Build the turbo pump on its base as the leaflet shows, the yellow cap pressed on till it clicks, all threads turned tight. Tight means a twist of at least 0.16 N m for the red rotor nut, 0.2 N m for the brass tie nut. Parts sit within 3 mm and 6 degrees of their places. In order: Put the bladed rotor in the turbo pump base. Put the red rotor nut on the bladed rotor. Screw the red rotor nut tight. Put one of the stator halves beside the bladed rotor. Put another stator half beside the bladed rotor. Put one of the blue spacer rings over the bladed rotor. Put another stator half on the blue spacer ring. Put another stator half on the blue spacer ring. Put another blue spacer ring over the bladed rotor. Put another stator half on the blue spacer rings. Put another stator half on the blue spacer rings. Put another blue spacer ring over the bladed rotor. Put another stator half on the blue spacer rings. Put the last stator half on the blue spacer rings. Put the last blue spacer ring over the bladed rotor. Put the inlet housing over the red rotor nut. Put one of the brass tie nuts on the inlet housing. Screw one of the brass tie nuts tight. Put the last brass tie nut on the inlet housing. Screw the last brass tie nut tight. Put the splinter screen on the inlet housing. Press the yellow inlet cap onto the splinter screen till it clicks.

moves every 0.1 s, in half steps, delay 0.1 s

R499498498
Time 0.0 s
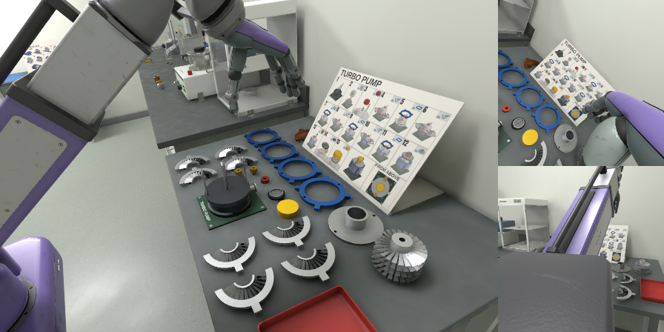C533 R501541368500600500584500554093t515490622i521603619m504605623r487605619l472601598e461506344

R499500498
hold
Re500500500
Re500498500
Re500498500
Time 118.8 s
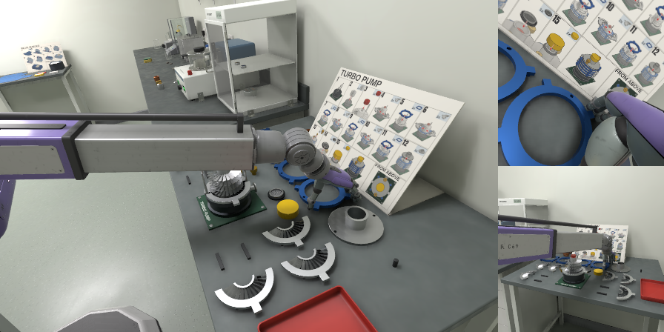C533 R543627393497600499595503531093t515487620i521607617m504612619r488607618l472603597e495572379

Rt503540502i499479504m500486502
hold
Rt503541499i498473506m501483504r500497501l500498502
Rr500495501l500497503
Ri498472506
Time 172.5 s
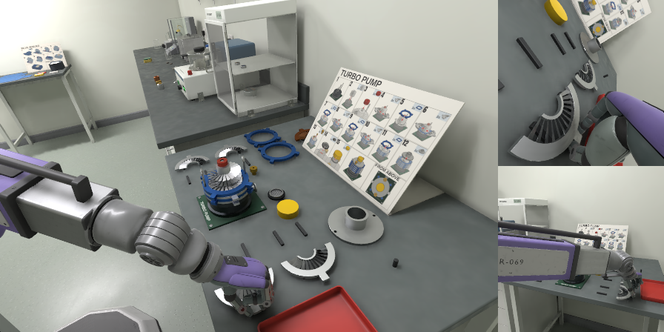C533 R489626321513594468593500537000t516535620i516561622m506535584r492531576l482532569e435572330

Rt503526487i504474490m500499497r500499497l501500498
Rt506538476i508460479
Rt505536478m500498496r500499496l502500496
Rt507536478i505460479m500499496r500499496l502500496
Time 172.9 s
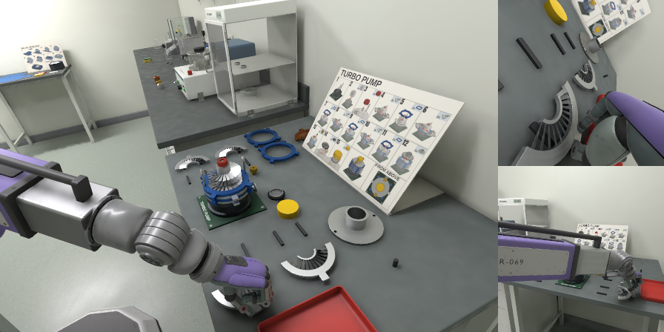C533 R489626321513594468593500537000t514537620i518561622m506534582r492530574l482531566e435572330

Rt509537477i507461479m500499496r500499496l501500496
Ri507462480m500499496r500499496l501499496
Rm500499496r500499496l500499496
R500486500t509537476m501499496r500499496l501500496
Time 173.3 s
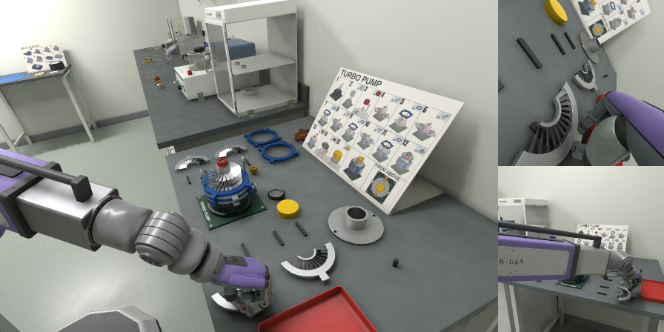C533 R489626321513594468593500537000t513537620i516561622m506533577r492529570l483531561e435572330

R500462500m501499496r500499496
R498440501m500499496r500500496
R498428501
R499424508
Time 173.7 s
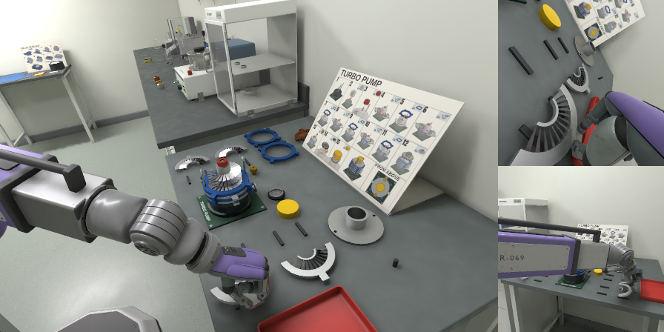C533 R489618321513594468593500537000t513537620i516561622m507532572r492528566l484531557e435567330

R497422520t510536477i508461479m500501498r500500497
R496428539
R493438563
R491456585
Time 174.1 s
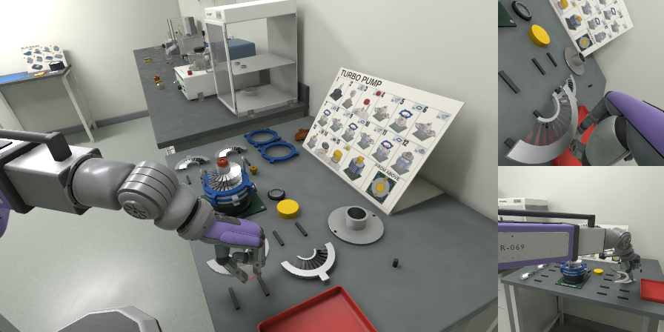C533 R489604326513594468593500537000t516537620i516561622m507532570r492528565l484531557e434555333

R488474601
R487486607
R488490608
R488490611
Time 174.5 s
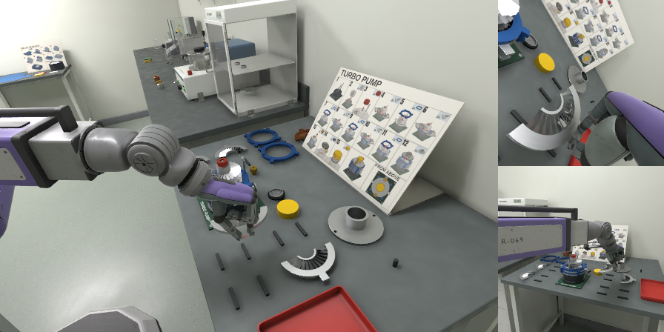C533 R487599346513594468593500537000t519537620i516561622m507532570r492528565l484531557e431550349

R488490611t503536477r499501498
R488492598502500499500
R492492579
R495494552
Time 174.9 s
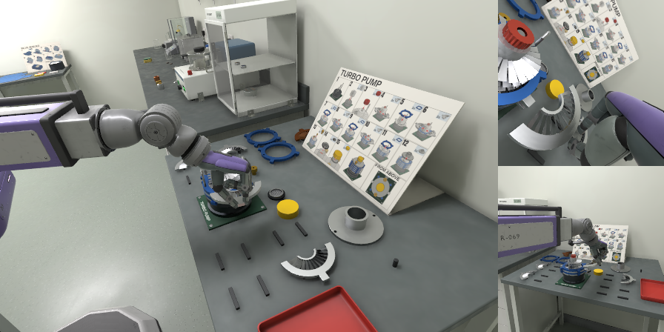C533 R485597364513594468593500537000t518537620i516561622m507532570r492529565l483531557e428548366

R496496525
hold
hold
hold
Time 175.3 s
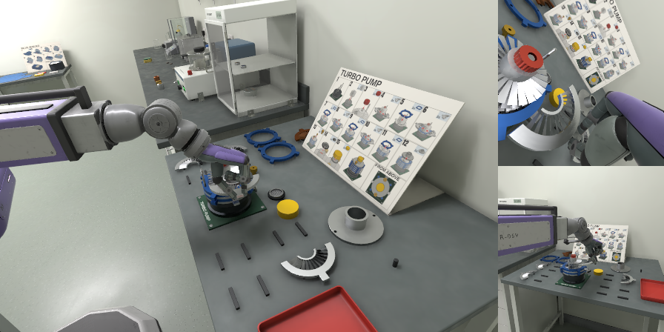C533 R484597371513594468593499537000t518537620i516561622m507532570r492529565l483531557e428548371

hold
Rt502536478i508460479
hold
R499500498
hold
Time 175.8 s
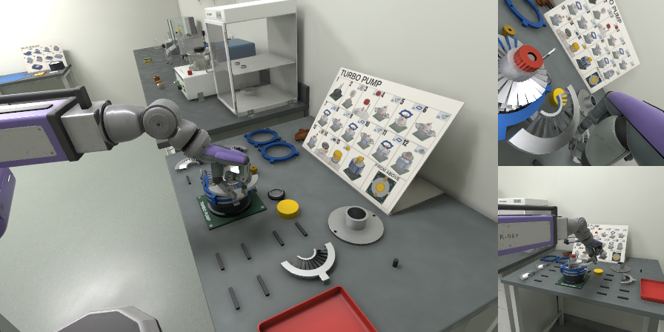C533 R484597371513594468593499537000t516538620i516562622m507532570r492529565l483531557e428548371

hold
hold
R498508477502502499500t511534479i508459478
R496520452502504496500
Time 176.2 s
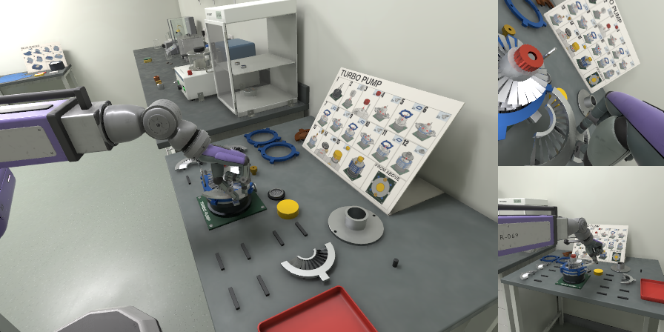C533 R484597371513594468593499537000t509539619i517562622m507533570r492529565l483531557e428548371

R492542425503506493500
R489560415503508490500
R488572406505508489500t513534479
R487570409504508492500
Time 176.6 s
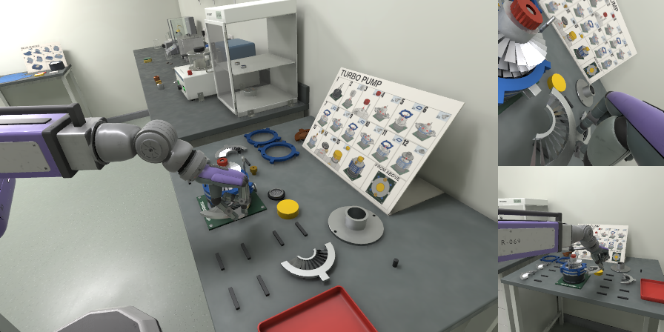C533 R483605359516594470594495533000t510539619i517562622m507533570r492529565l483531557e425555361

R489558422503506493500
R492544440501506494500
R494524467
R496508488
